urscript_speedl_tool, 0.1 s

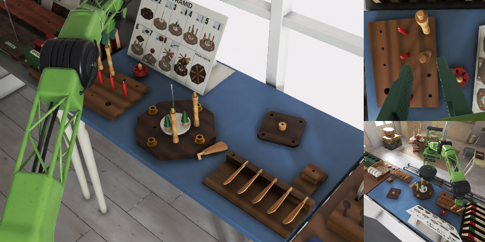R -335 1006 1524, -30 94 16, 48 0 88, 34. Base. Camera 1950, -4 68 73, 100 6 0

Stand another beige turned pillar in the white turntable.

speedl(in_tool([-0.004, 0.001, 0.099, 0.00, 0.00, 0.00]), a=5)
rq_move(169)
set_base([0.000, 0.000, 0.00])
